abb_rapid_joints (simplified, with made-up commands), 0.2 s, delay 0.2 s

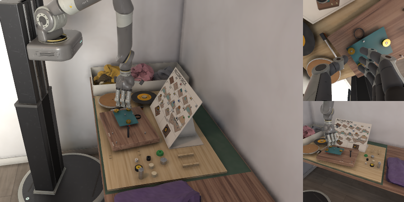R joints 18 55 21 130 82 -20 24, 415 22 130, 1 0 -100, -19 -98 0, 30, tips 0 -28 176, 30 26 178, 0 26 178, -30 26 178. Torso joints 969. Base. Camera 602 -1379 959, -3 87 -50, 100 5 3
MoveAbsJ [17.5,55.4,20.6,130.0,82.3,-20.1,23.6], v10, fine, tool0;
g_MoveTo 30.5;
Set_thumb [0.0,-27.9,175.6];
Set_index [30.3,25.9,178.0];
Set_middle [0.0,25.8,178.1];
Set_ring [-30.3,25.8,177.9];
Set_torso [969.1];
Set_base [0.0,0.0,0.0];

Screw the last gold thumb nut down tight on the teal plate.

MoveAbsJ [11.8,53.8,14.3,131.2,74.4,-14.2,-15.8], v150, fine, tool0;
g_MoveTo 30.7;
Set_thumb [0.0,-27.5,175.5];
Set_index [30.3,26.0,177.9];
Set_middle [0.0,26.0,178.1];
Set_ring [-30.3,25.8,177.8];
Set_torso [969.9];
